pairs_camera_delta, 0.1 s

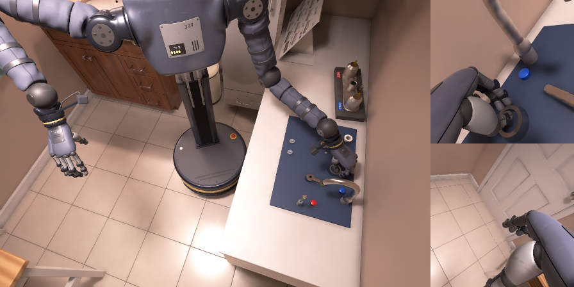R -435 45 807, 8 48 87, 21 85 -49, 96, tips 15 -12 123, 21 106 124, 4 106 125, -13 107 122, -28 104 102. L 519 118 1013, 20 58 79, -65 -53 55, 6, tips 16 -35 124, 23 -57 125, 7 -56 126, -10 -40 66, -22 -39 60. Base. Camera 1011, -8 -48 -87

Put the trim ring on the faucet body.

R: thumb thumb_x=+0 thumb_y=+0 thumb_z=+0 | L: position x=+0 y=+0 z=+0 grip=-5 thumb thumb_x=-1 thumb_y=-3 thumb_z=+0 index index_x=+0 index_y=+5 index_z=+0 middle middle_x=+0 middle_y=+0 middle_z=+0 ring ring_x=+0 ring_y=+0 ring_z=+0 little little_x=+0 little_y=+0 little_z=+0 | base forward=+0 left=+0 turn_left=+0.0
